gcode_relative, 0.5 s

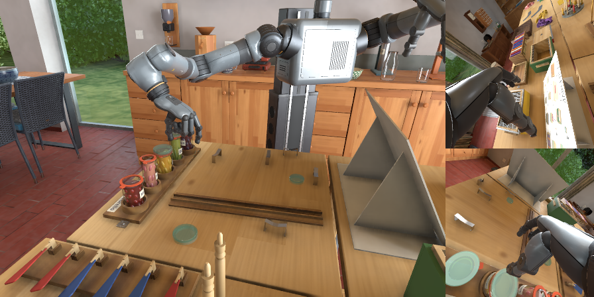R 356 -596 139, 0 -1 -100, 58 82 0, 46, tips 17 4 123, 27 87 125, 6 44 71, -13 40 64. L 588 -44 384, 0 0 -100, -100 0 0, 96, tips 17 13 122, 29 -106 123, 6 -107 125, -18 -107 121. Base. Camera 1136 -673 458, -88 22 -41, 25 97 0

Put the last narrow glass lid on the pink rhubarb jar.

T1 G91 G1 X31.4 Y102.6 Z-25.7 A0.2 B0.2 C19.4 S45.4
T1 M100 (middle) 0.0 -0.7 1.0
T1 M100 (ring) 0.2 0.0 1.2
